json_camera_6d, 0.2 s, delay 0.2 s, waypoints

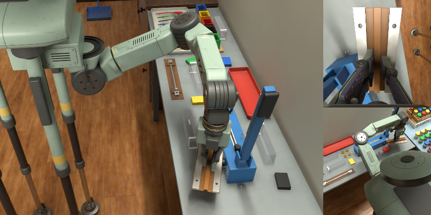R 135 154 1035, -1 75 66, -98 -13 13, 11. Base. Camera 921, 1 -76 -66
{"arm": {"position": [0.135, 0.154, 1.035], "rotation": [-0.188, 0.646, -0.740, -0.982, -0.132, 0.134], "gripper": 0.011}, "base": [0.000, 0.000, 0.000]}

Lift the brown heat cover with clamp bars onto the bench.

{"arm": {"position": [0.142, 0.220, 1.004], "rotation": [-0.195, 0.642, -0.742, -0.981, -0.131, 0.145], "gripper": 0.000}, "base": [0.000, -0.001, 0.000]}
